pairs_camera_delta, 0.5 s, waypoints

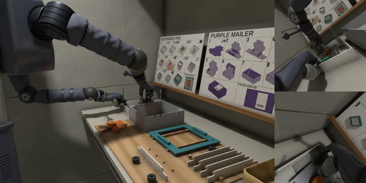R 48 60 1320, -2 99 14, 65 -10 75, 28, tips 16 25 125, 24 68 126, 7 69 126, -9 40 60, -22 39 54. L -83 98 1250, 44 77 47, -67 62 -39, 0, tips 13 -51 119, 16 -61 124, 7 -45 63, -10 -43 56, -22 -42 51. Base. Camera 1189, -3 -98 -22

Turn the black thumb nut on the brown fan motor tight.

R: position x=+2 y=+0 z=+2 rotation rx=-0.8 ry=-42.5 rz=-9.1 grip=-1 thumb thumb_x=-1 thumb_y=+0 thumb_z=+0 index index_x=-1 index_y=+0 index_z=+0 middle middle_x=+0 middle_y=-1 middle_z=+0 ring ring_x=+0 ring_y=+0 ring_z=+4 little little_x=+0 little_y=+0 little_z=+4 | L: position x=+1 y=+9 z=+4 rotation rx=-0.5 ry=-0.2 rz=+0.8 thumb thumb_x=+13 thumb_y=-29 thumb_z=-20 index index_x=+15 index_y=+53 index_z=-42 middle middle_x=+0 middle_y=+0 middle_z=+0 ring ring_x=+0 ring_y=+0 ring_z=+0 little little_x=+0 little_y=+0 little_z=+0 | base forward=+0 left=+0 turn_left=+0.0
